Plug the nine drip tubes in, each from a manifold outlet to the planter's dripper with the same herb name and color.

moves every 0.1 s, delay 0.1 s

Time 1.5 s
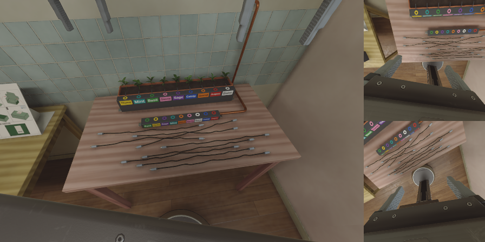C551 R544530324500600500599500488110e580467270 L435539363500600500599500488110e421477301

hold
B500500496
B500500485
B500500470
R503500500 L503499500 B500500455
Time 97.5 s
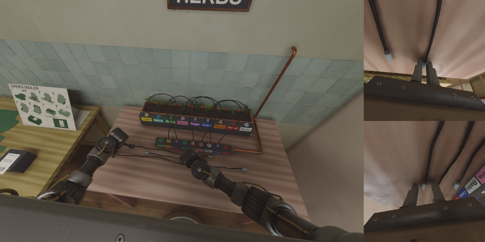C551 R535699320547588502495500600033e567637269 L394699345452588499486491401012e402635273

hold
R500502500
hold
hold
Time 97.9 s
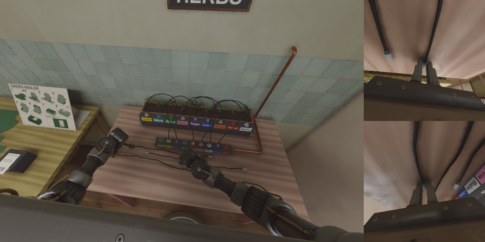C551 R535699320547588502495500600012e567637269 L394699345452588499486491401012e402635272

hold
hold
R500495499503501504500 L500494499503499499500
R499487498506503508500 L501485498506498499500
R499477497509506512500 L502474498510496499500
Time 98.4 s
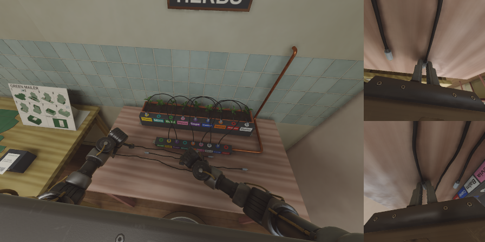C551 R535698319543590504497497600012e568637268 L395697344453588501487494401012e402635271

R498470496510508515500e526502488 L504467497513494498500
R497465496512510519500e527502485 L505461497515493497500
R496461497513511521500 L506458498516493497500
R495460498514512521500 L507457501518493497500
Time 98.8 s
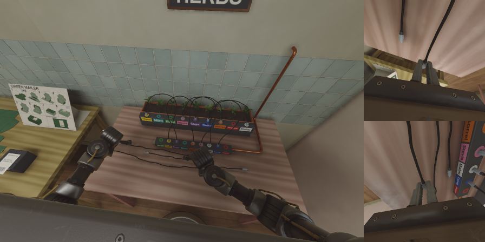C551 R533684318521597515512482598012e579639263 L396683343455588514496514401012e398636263

R495460499513513521500 L509457502518493496500
R494460501512514521500 L511457503518494495500
R493460502511514521500 L512456506519494494500
R492461504511515521500 L515457508519494493500
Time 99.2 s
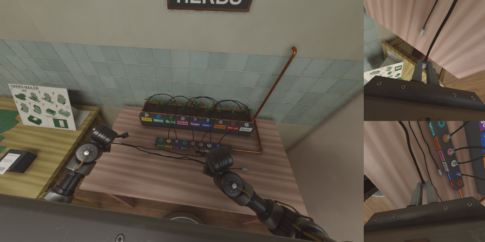C551 R531667318495595532538472588012e587640254 L401664344458584534507540409012e393634257

R492462506510516521500e501503490 L518457511519494493500
R491463509509517520500 L522459515519494492500e486490514
R489465512507518520500 L525460519519495490500e489489519
R488468516505519519500 L529463524519496488500e495491523
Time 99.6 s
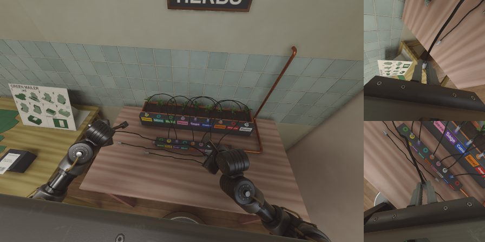C551 R527650321477584548566477571012e587641251 L409645350463576554521563425012e388631260

R487471518504520518500 L533466528519496487500
R486477521503520515500 L536472531518497486500
R486484524501519512500 L538479534516499484500
R485492527499519509500 L542487539514500482500
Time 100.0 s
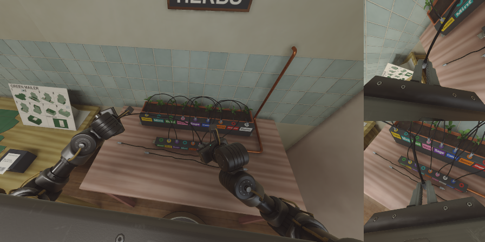C551 R522639329474576560588493547012e587639258 L424631362474565572538575446012e386626272

R483499530498518507500 L545494542512501480500
R482508533498517505500 L546503545510503478500
R482518533499514502500 L546513545507504475500
R484527532502510499500 L542522542504505474500
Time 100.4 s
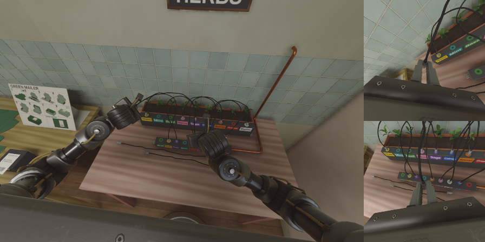C551 R514640342484575564597502523012e585632274 L442630380493557582559568458012e387619287

R486534530504505499500 L539529538501506473500
R488541527507500499500 L533534532499507473500
R489545523510496500500 L526538525496507473500
R490545518514492501500 L517540518494507474500
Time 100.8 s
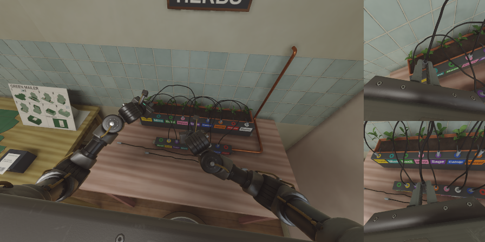C551 R508656356489570570599499517012e577632278 L458642396522553582578541452012e402627288

R492543513515489503500 L511539512493507476500
R495537508513488505500 L506534506494506481500
R498530504511488505500 L503527502494505485500
R499523501509491504500 L501520500495504489500
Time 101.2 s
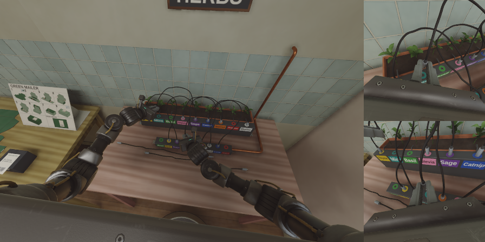C551 R505673361474554580595499531012e578636270 L462658401546549574581510443012e408629290

R499516499507493503500 L500514499497503493500
R500512499504496502500 L499510499
R501509499 L499508500499500499500
L500505500
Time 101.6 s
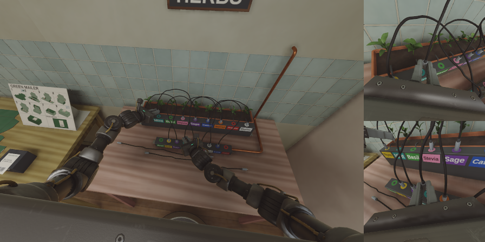C551 R504679361465546582592500539012e580637268 L462663401553547570580501440012e409628292

hold
hold
hold
R501508500 L500506499501500500500
R501514501499500499500 L500513499
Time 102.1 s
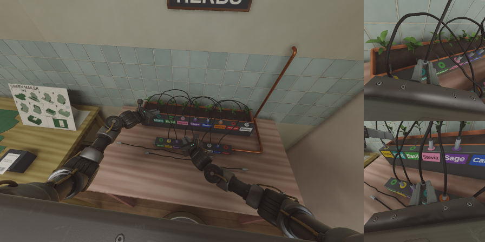C551 R504680361465546582592500539012e580637267 L462664401553548570580500440012e409628292

R500514500 L500513499
R500509500 L500509500
R500507500 L500507500
R501505500 L500506500
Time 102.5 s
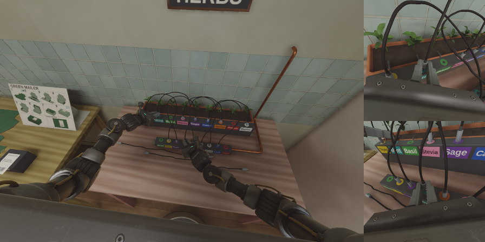C551 R505685361466547581592500539012e578637267 L462669401553547571580501440012e410629291

R501506500 L499506500499500500500
R501508500498500499500 L499509500498500501500
R501510500e499498504 L499512500497500501500
R502513500497500498500 L499515500497500502500
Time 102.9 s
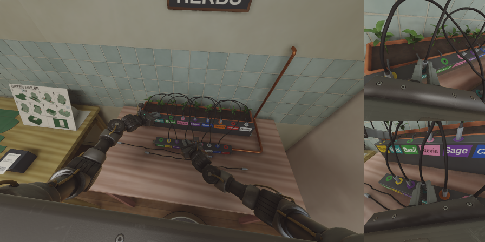C551 R504687363466547581592500539012e577637268 L462670402553546571580500440012e411629293

R502514501 L499518500496500502500
R503516501496500498500 L499519499
R503518501 L499521499495500502500
R503520501495500497500 L499524500494500503500
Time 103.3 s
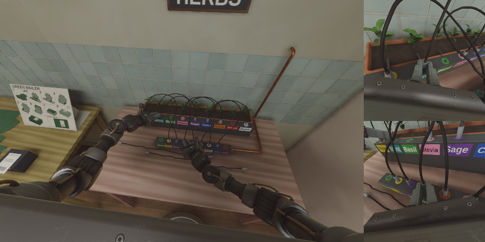C551 R504688364465546581592500539012e576637270 L462671403553546571580500440012e412629295

R503521501 L499526500
R503522501 L499527500
R503523501494500496500 L498528500493500504500
R503520501 L498525500
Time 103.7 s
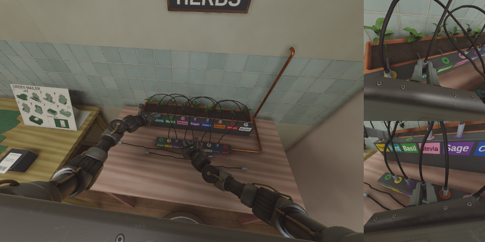C551 R504689364465546582592500539012e575637271 L462673404553546571580500440012e412629296

hold
L498525499493500503500
hold
hold
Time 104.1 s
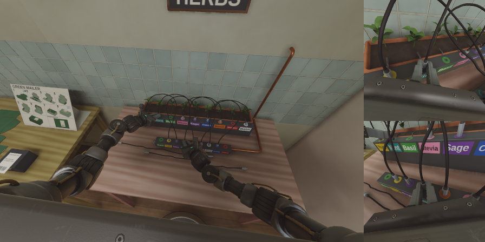C551 R504689364465546582592500539012e575637271 L462673404553546571580500440012e412628297

R503515501495500497500 L499519499495500503500
R502511500497500498500 L499513499497500502500
R501506500498500499500 L500507499498500501500
R501502500499500499500 L500501499500500500500
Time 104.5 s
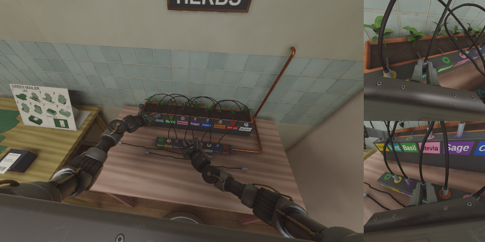C551 R504689363465546581592500539012e576637269 L462673403553546571580500440012e412629294

R501500500500500500500 L500499499
R500499500 L500498499
L500498499501500500500
hold
hold
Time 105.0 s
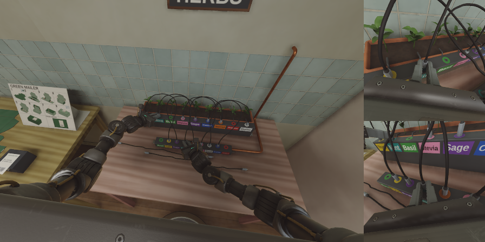C551 R505688361465547581592500539012e577637267 L462672401553546571580500440012e411629291

L500499499500500500500
hold
hold
hold
R500499500501500500518 L500499499500500500518
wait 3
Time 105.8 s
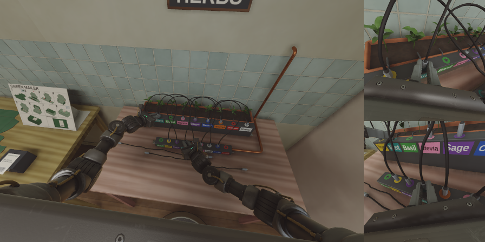C551 R505688362465546582592500539019e577637267 L462672401553546571580500440021e412629291

hold
R501496497500499498500 L499494499502499502500
R501490494499498495500 L498485497505499505500
R502480489499497492500 L497473493508498509500
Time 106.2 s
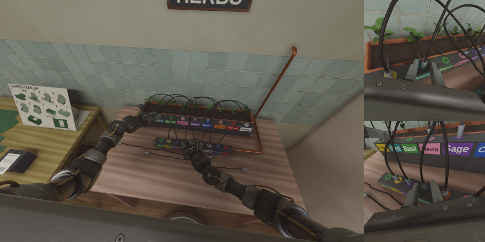C551 R505687361465546582592498540030e577637267 L462671401552546572580502440030e411630290

R503471485499496488500 L495463489510496514500
R507465481499494484500 L493456485511495519500
R511461478498493481500 L492453482512495522500
R517462476497492479500e527487513 L492455480510496524500
